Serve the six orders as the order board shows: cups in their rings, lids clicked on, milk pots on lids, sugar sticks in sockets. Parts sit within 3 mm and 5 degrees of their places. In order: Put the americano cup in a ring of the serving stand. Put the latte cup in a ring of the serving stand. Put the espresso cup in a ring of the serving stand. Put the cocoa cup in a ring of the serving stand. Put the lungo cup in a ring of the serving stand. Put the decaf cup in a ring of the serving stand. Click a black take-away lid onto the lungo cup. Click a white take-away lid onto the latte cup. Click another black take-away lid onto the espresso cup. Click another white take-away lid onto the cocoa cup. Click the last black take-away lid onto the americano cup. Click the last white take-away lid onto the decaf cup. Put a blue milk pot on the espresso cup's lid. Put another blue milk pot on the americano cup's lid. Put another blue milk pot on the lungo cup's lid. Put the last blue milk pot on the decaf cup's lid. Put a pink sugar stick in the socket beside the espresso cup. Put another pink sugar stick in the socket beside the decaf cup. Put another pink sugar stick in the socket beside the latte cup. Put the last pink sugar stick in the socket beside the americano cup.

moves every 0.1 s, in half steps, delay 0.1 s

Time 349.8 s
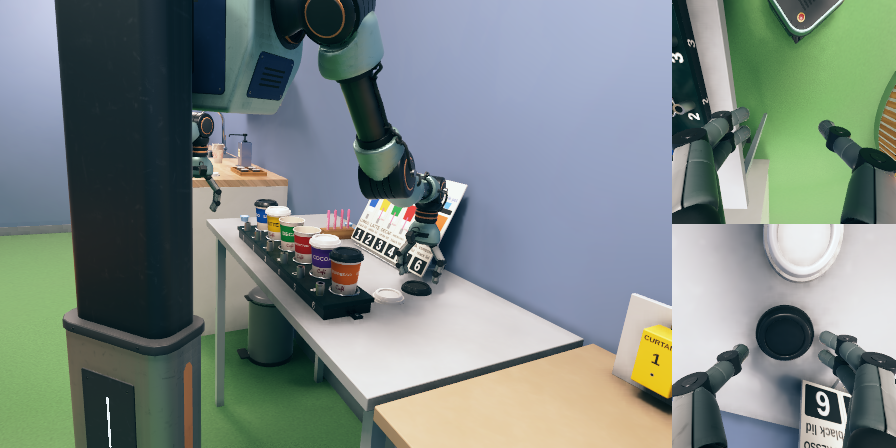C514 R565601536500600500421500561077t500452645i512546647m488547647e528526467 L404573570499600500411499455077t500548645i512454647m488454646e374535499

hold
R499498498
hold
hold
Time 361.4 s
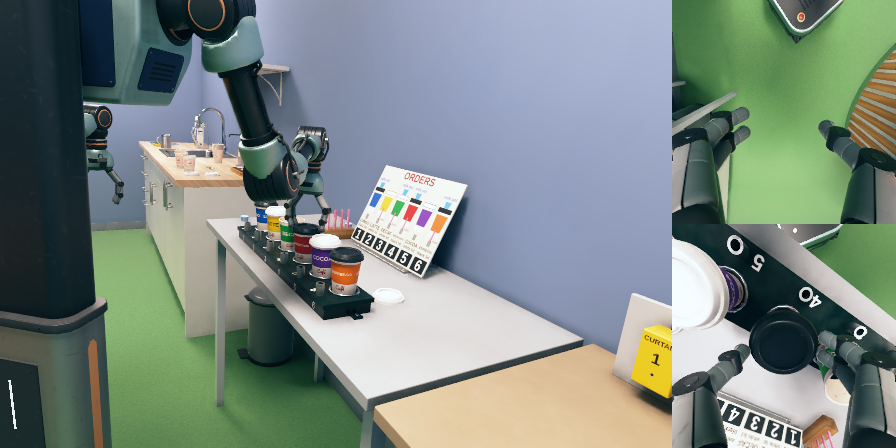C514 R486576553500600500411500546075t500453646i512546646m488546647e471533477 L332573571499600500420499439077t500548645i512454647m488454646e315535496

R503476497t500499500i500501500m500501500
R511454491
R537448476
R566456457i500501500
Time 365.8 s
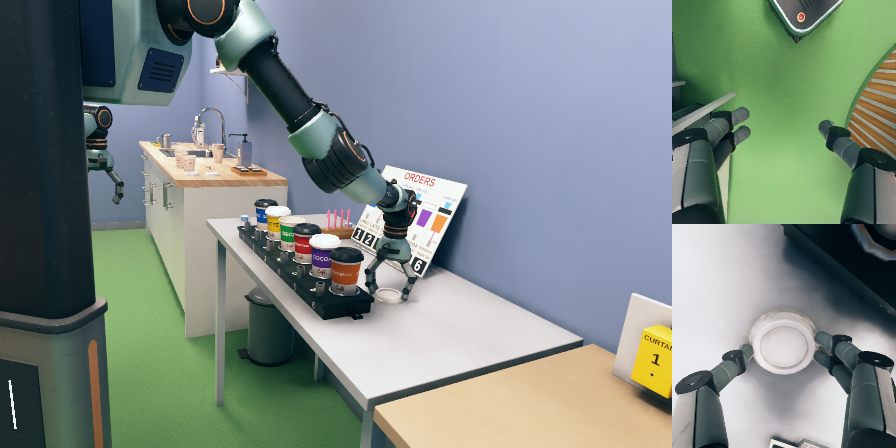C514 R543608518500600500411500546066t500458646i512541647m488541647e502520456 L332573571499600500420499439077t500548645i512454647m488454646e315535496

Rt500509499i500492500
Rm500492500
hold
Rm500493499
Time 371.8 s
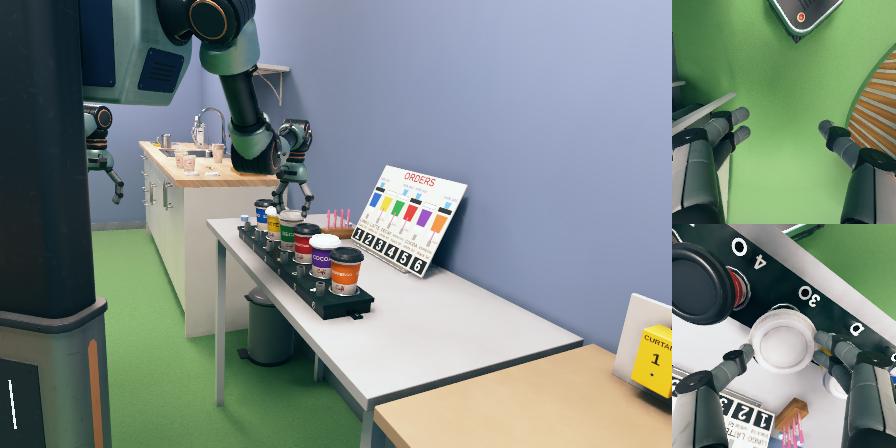C514 R473573579500600500411500546065t500458645i512541647m488540647e459524501 L332573571499600500420499439077t500548645i512454647m488454646e315535496

R500510496
R501518497
R499520498
R499524498
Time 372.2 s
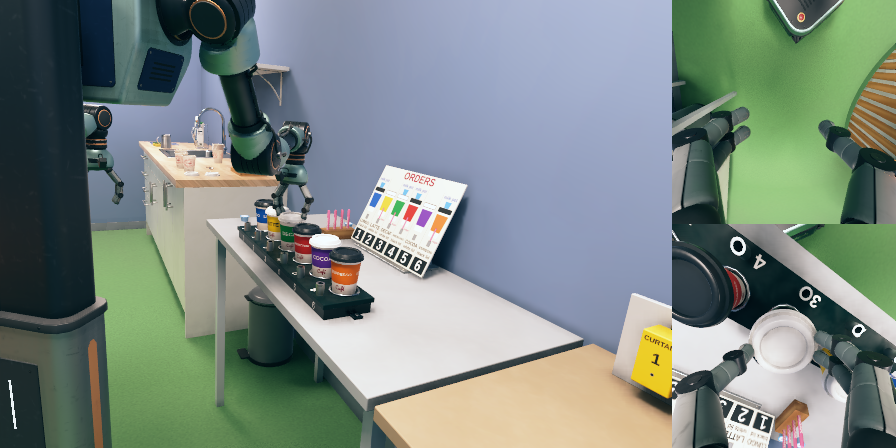C514 R473575579500600500411500546064t500459645i512540647m488540647e458524501 L332573571499600500420500439077t500548645i512454647m488454646e315535496

R500530496i500492499m500493500
R501530497
Rt500510499i500493500
hold
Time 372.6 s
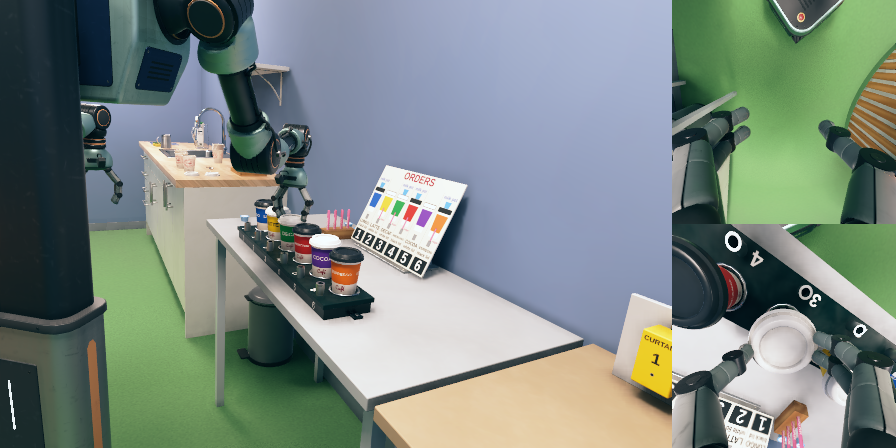C514 R473576579500600502411499546063t500458645i512539646m488538646e459523501 L332572570500600500420500439077t500548645i512454647m488454646e315535496

R502528495
hold
hold
R502516495
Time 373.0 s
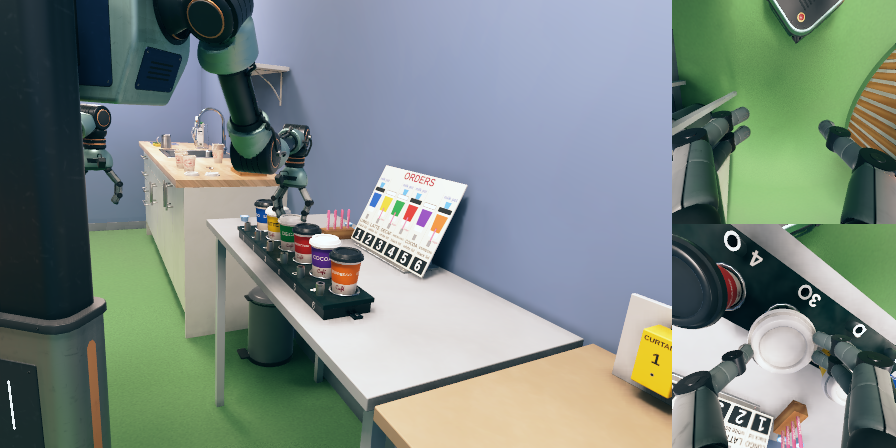C514 R473576579499600502411499546063t500458645i512539646m488538646e459523501 L332573570500600500420500439077t500548645i512454647m488454646e315535496

R502504495
R502496495
R500492496
R500492494
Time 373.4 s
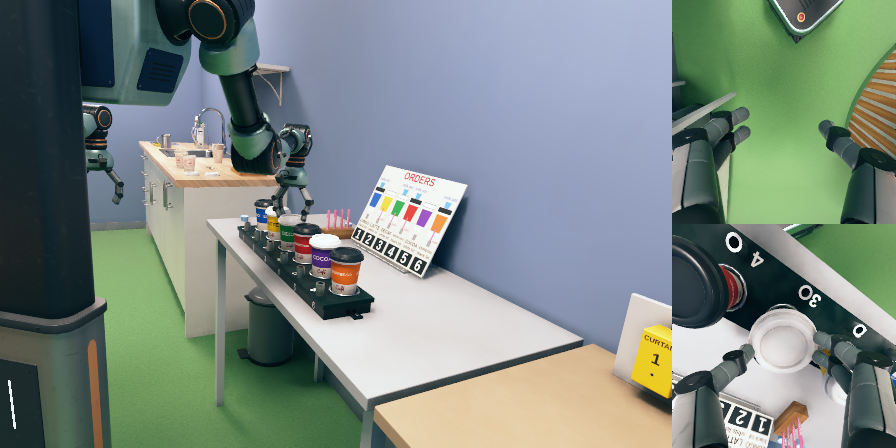C514 R473576579499600501411499546063t500459645i512539646m488539647e459524501 L332573571499600500420499439077t500548645i512454647m488454646e315535496

R497492493
R498496494
R499502498
hold
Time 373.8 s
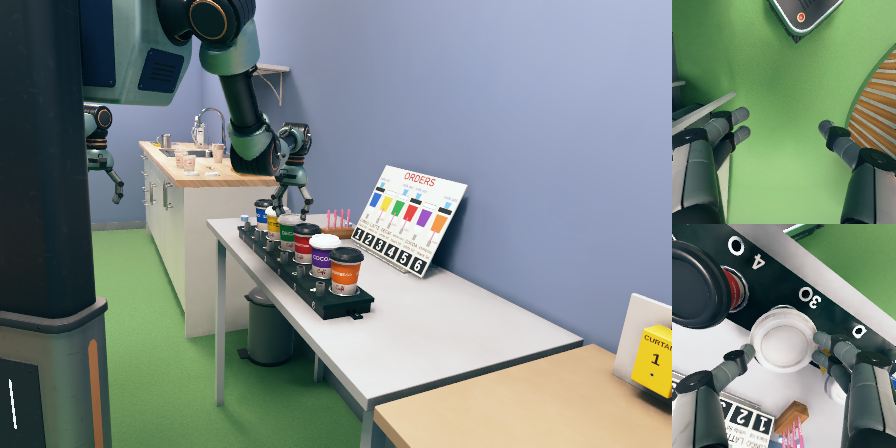C514 R473575579500600500411500546062t500460645i512539647m488539647e458524501 L332573571499600500420499439077t500548645i512454647m488454646e315535496

Rt500506499i500494499m500494499
Rt500502500i500498500m500498500
Rt500499500i500501500m500501500
Rt500498500i500503500m500503500
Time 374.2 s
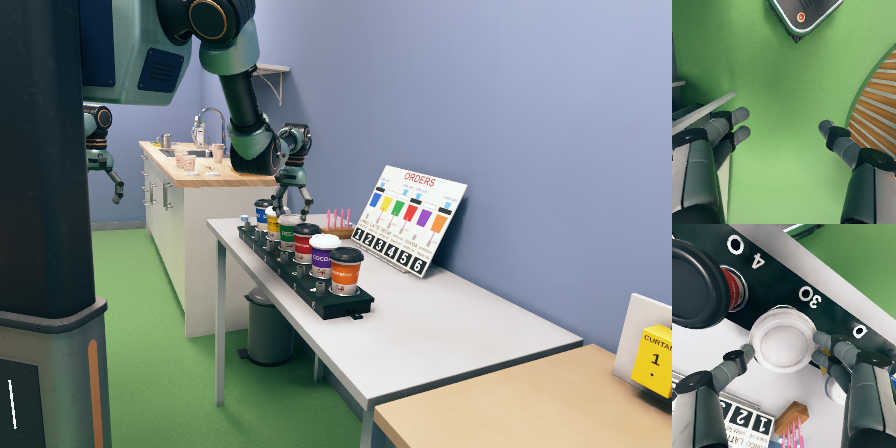C514 R473576579500600500411500546063t500459645i512539647m488539647e458524501 L332573571499600500420500439077t500548645i512454647m488454646e315535496

Rt500497500i500504500m500504500
Rt500496500i500505500m500505500
Rt500496500i500505500m500505500
hold
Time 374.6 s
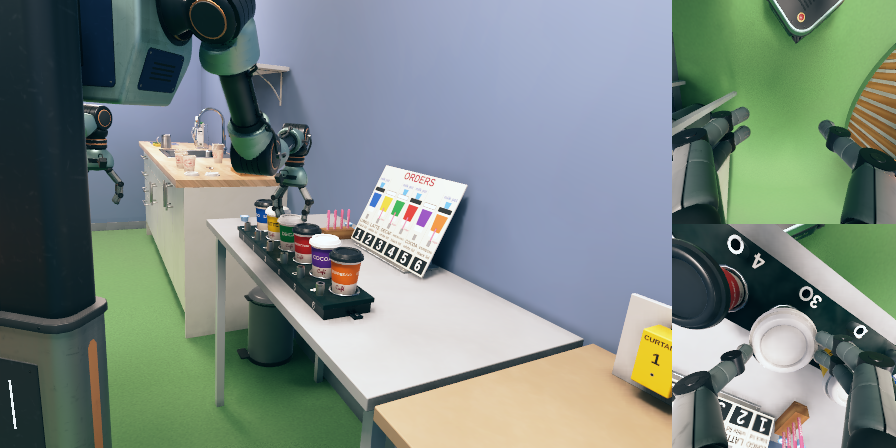C514 R473576579500600500411500546070t500456645i512543647m488542647e458524501 L332573571499600500420500439077t500548645i512454647m488454646e315535496

hold
hold
hold
hold
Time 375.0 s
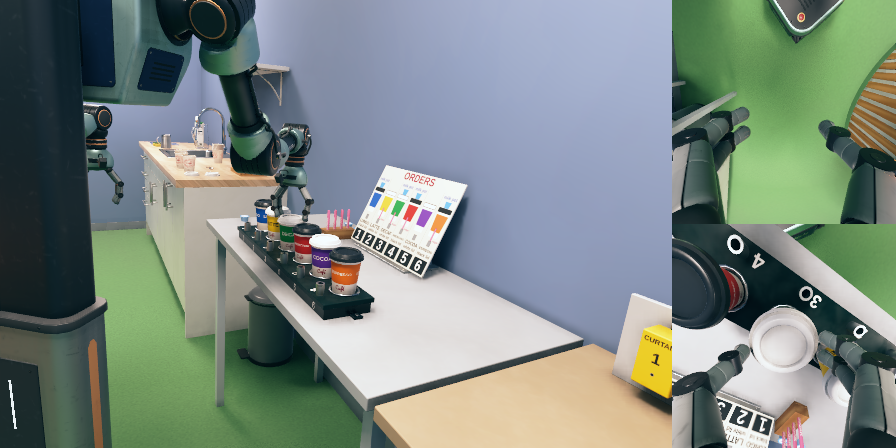C514 R473576579500600500411500546075t500453645i512546647m488545647e458524501 L332573571499600500420500439077t500548645i512454647m488454646e315535496

R498482496t500509500i500492500m500492500
R501466497t500513500i500488500m500488500
R502458499t500512500i500488500m500488500
R504460500t500502500i500498500m500498500
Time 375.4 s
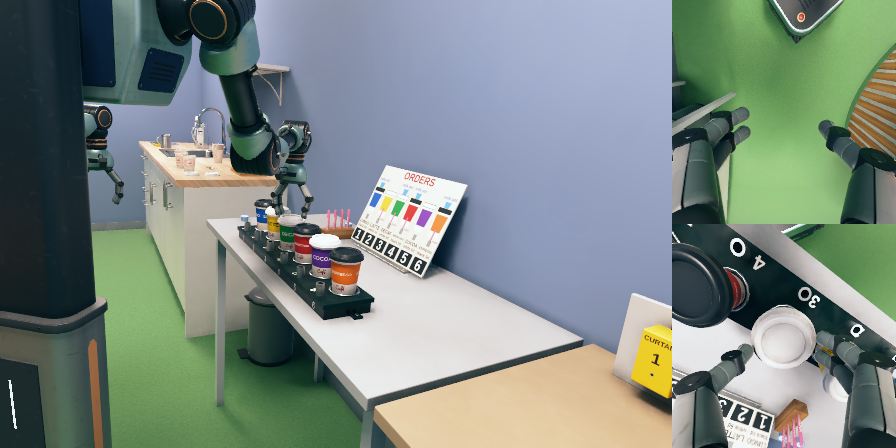C514 R473574579500600500411500546068t500457645i512543647m488542647e458524501 L332573571499600500420499439077t500548645i512454647m488454646e315535496

R504474500t500506499i500495499m500496499
Rt500501500i500499500m500499500
Rt500505500i500496500m500496500
Rt500500501m500498500
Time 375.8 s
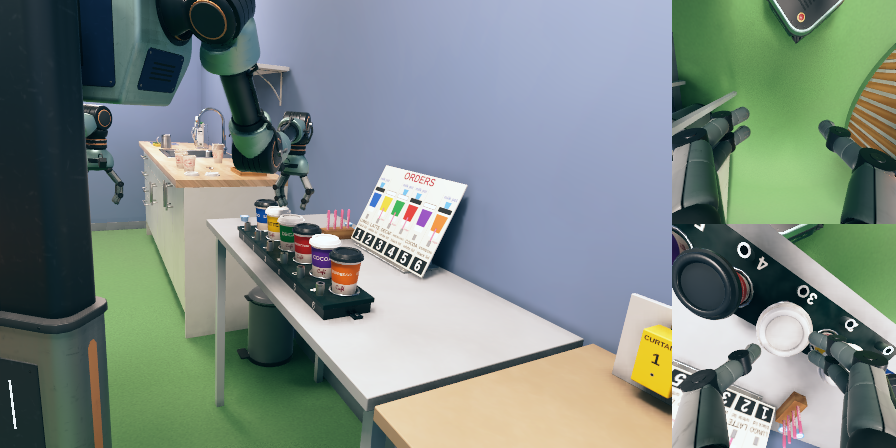C514 R474568579500600500411500546050t500467645i512534646m488534646e459523502 L332573571499600500420500439077t500548645i512454647m488454646e315535496

Rt500503500m500498500
Rt500499500
B502500500
B506500500
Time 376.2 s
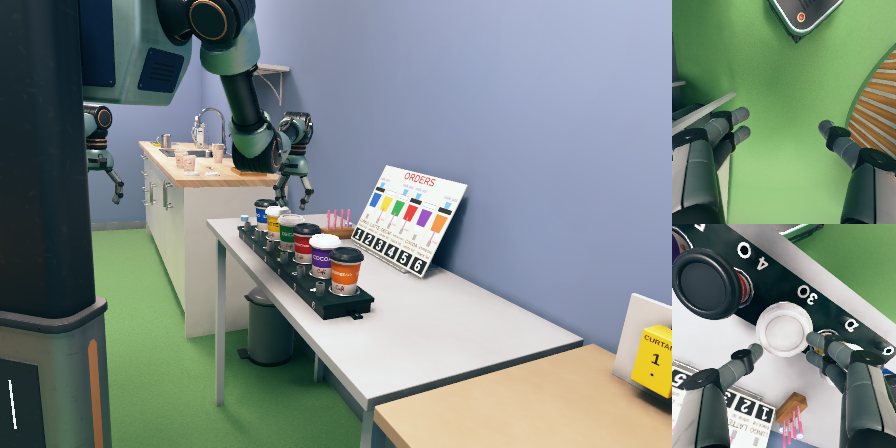C514 R474568579500600500411500546046t500468645i512532646m488532647e459523502 L332573571499600500420500439077t500548645i512454647m488454646e315535496

B513500500
B520501500
B527501500
B534501500
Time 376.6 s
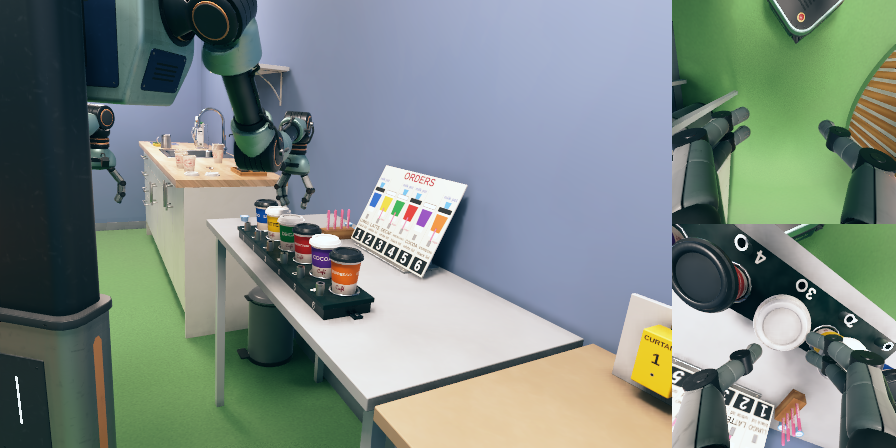C514 R474567583500600500411500546048t500467645i512532646m488532647e460523507 L333572574499600500420500439077t500548645i512454647m488454646e316535500

B540500500
B545501500
B551501499
B555501499
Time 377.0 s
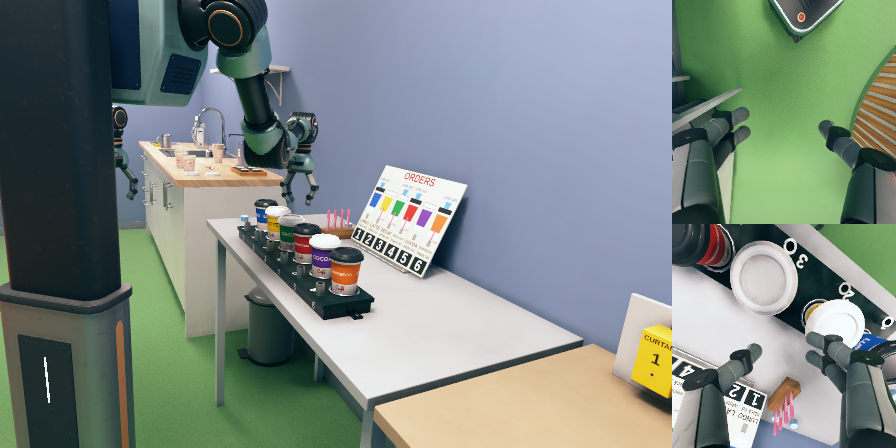C514 R477568599500600500411500546048t500467645i512532646m488532647e462523522 L335573591500600500420500439077t500548645i512454647m488454646e318535516

R499498498 B559501499
B562501500
B565501500
B566501500
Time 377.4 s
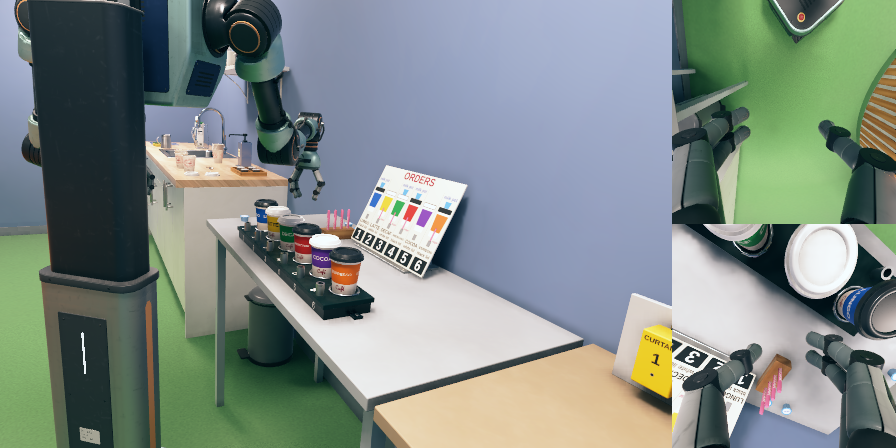C514 R481568623500600500411500546048t500467645i512532646m488532647e466523545 L340573614499600500420500440077t500548645i512454647m488454646e322535539

B567501499
B566501499
B566502500
B565502500
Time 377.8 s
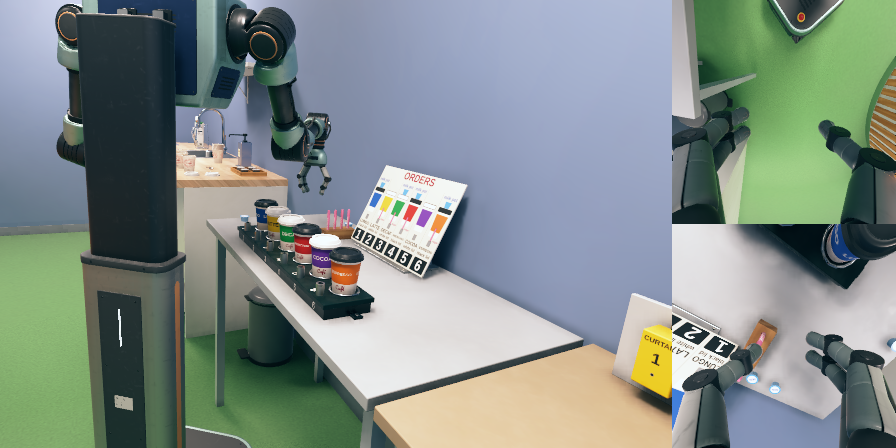C514 R486568650500600500411500546048t500467645i512532646m488532647e471523572 L345573642499600500420499440077t500548645i512454647m488454646e327535567

B564501500
B559501499
B557501499
B553501499
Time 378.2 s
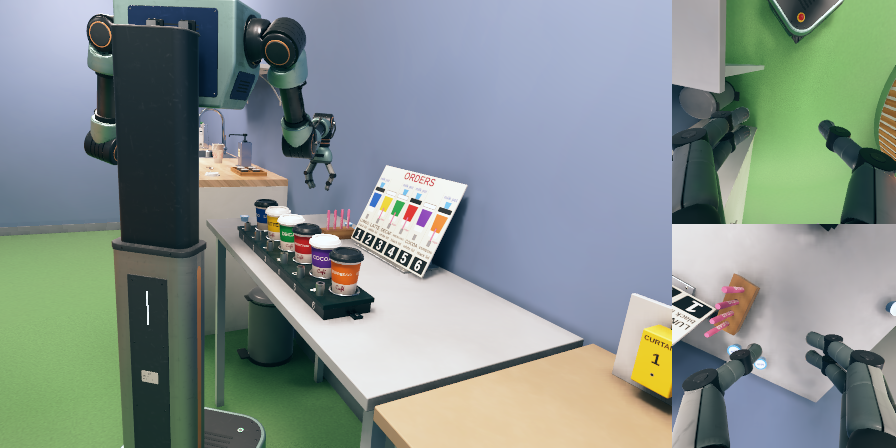C514 R491568676500600500411500546048t500467645i512532646m488532647e476523598 L349573667499600500420499440077t500548645i512454647m488454646e331535592

B547501500
B542501500
B537501500
B530500500
